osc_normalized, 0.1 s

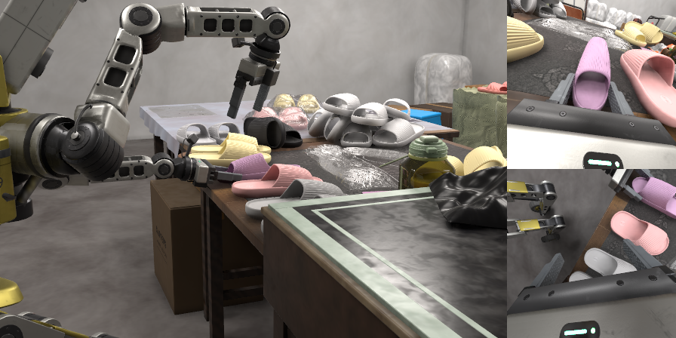R 438 -345 948, 2 35 -93, 100 -4 0, 110. L 662 -189 720, 69 -69 -21, -70 -71 0, 60. Camera -808 -991 1153, 87 44 -24, 45 -89 -1

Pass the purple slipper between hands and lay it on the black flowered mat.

[0.000, 0.000, 0.000, 0.000, 0.000, 0.000, -1.00, 0.000, -0.004, -0.001, 0.006, -0.002, -0.002, 0.10]
